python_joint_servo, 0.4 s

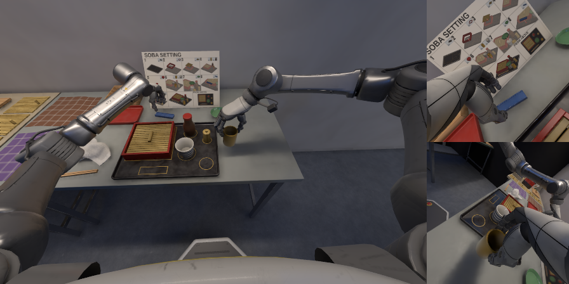R joints 80 59 -88 96 -55 48 120, 552 -94 945, 1 0 -100, -10 100 0, 51, tips 13 15 134, 25 83 135, 6 82 135, -12 77 132. L joints 54 42 -41 83 49 -68 27, 798 248 912, -1 0 -100, -97 26 1, 53, tips 13 -16 134, 25 -86 135, 6 -86 135, -11 -86 131. Torso joints 694. Base. Head -3 50. Camera 134 -4 1387, 64 -3 -77, -5 -100 0
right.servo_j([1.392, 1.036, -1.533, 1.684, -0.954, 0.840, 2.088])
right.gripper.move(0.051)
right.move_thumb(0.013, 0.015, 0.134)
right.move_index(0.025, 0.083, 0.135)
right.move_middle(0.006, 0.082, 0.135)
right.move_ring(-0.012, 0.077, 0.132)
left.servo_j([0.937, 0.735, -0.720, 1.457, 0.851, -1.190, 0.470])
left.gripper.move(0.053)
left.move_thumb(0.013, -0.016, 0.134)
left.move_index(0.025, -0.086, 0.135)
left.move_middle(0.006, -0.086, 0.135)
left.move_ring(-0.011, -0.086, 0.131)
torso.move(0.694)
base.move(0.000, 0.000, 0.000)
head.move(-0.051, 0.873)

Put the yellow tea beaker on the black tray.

right.servo_j([1.420, 0.984, -1.546, 1.785, -0.996, 0.822, 2.133])
right.gripper.move(0.037)
right.move_thumb(0.012, 0.030, 0.132)
right.move_index(0.024, 0.072, 0.134)
right.move_middle(0.006, 0.077, 0.134)
left.servo_j([0.937, 0.735, -0.720, 1.456, 0.851, -1.190, 0.470])
left.move_index(0.025, -0.085, 0.135)
left.move_ring(-0.011, -0.087, 0.131)
head.move(-0.050, 0.873)
